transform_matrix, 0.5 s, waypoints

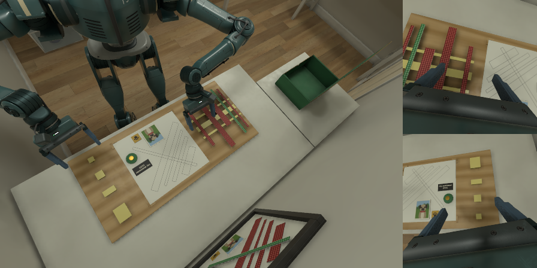R 489 -244 156, 55 22 -81, 37 -93 0, 110. L 495 216 101, 55 13 -83, 23 -97 0, 109. Base. Camera 753 -11 802, -27 26 -93, 39 91 15
right matrix: 0.747 0.374 0.550 0.489 0.302 -0.927 0.221 -0.244 0.593 0.000 -0.806 0.156; gripper: 0.110
left matrix: 0.804 0.230 0.548 0.495 0.192 -0.973 0.127 0.216 0.562 0.003 -0.827 0.101; gripper: 0.109
base: 0.000 0.000 0.000

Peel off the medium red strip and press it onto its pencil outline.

right matrix: 0.747 0.374 0.549 0.488 0.302 -0.927 0.221 -0.243 0.592 0.000 -0.806 0.156
left matrix: 0.805 0.231 0.546 0.496 0.192 -0.973 0.128 0.218 0.561 0.002 -0.828 0.086; gripper: 0.042
